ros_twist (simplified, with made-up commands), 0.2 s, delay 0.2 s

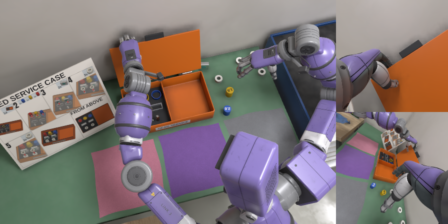R 405 -307 253, 0 0 -100, 71 70 0, 96, tips 15 -12 123, 21 106 124, 4 106 125, -13 107 122. L 781 -51 232, 53 -25 -81, -73 35 -59, 37, tips 15 -21 124, 21 -73 125, 4 -73 125, -12 -73 122. Base. Camera 114 297 1300, 33 -25 -91, -64 -77 -3

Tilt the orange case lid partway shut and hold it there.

right_twist: {linear: {x: 0.000, y: 0.000, z: 0.000}, angular: {x: 0.00, y: 0.00, z: 0.00}}
right_gripper: {position: 0.096}
right_thumb: {thumb_x: 0.000, thumb_y: 0.000, thumb_z: 0.000}
right_index: {index_x: 0.000, index_y: 0.000, index_z: 0.000}
right_middle: {middle_x: 0.000, middle_y: 0.000, middle_z: 0.000}
right_ring: {ring_x: 0.000, ring_y: 0.000, ring_z: 0.000}
left_twist: {linear: {x: -0.032, y: 0.019, z: 0.011}, angular: {x: 0.00, y: 0.00, z: 0.00}}
left_gripper: {position: 0.032}
left_thumb: {thumb_x: -0.001, thumb_y: -0.019, thumb_z: 0.000}
left_index: {index_x: 0.000, index_y: 0.015, index_z: 0.000}
left_middle: {middle_x: 0.000, middle_y: 0.020, middle_z: 0.000}
left_ring: {ring_x: 0.000, ring_y: 0.018, ring_z: 0.000}
cmd_vel: {linear: {x: 0.000, y: 0.000}, angular: {z: 0.00}}
